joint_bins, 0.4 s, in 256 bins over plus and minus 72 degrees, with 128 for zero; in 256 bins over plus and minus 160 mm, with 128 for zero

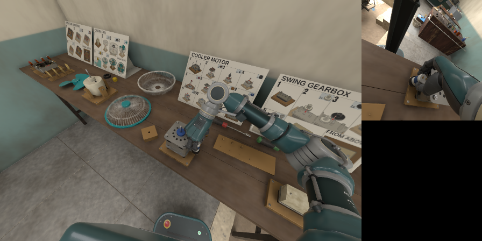R joints 67 30 -68 101 108 -96 -76, 397 1 99, 0 -1 -100, -85 53 -1, 21, tips 15 27 124, 23 62 125, 6 65 125, -11 43 56, -22 42 51. Torso joints 640. Base. Camera 129 13 558, 63 13 -76, 20 -98 0

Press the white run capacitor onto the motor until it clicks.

127 128 128 128 127 128 127 14 129 134 125 128 125 127 127 125 126 128 128 128 128 128 128 128 128 128 128
